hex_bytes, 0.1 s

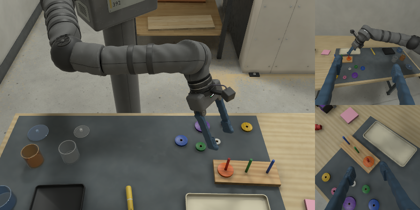R 174 647 484, 37 87 -33, -66 0 -75, 63. L 135 367 865, -22 41 -89, -97 4 25, 124. Camera 1654, 0 73 68, 100 1 0

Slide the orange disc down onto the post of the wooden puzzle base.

done
